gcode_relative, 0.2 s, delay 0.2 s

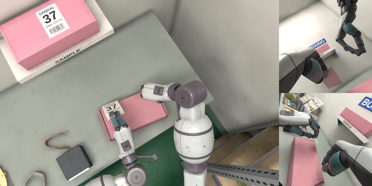R 578 -535 199, 14 -2 -99, 71 70 9, 0, tips 21 49 153, 30 64 154, 6 63 154. L 573 -369 197, 87 -7 -49, -49 5 -87, 0, tips 19 -53 151, 25 -67 153, 6 -69 153. Base. Camera 392 -375 1245, 21 -12 -97, -49 -87 0

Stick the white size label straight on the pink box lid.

T2 G91 G1 X0.1 Y-22.0 Z-4.7 A0.0 B-1.5 C0.0 S0.0
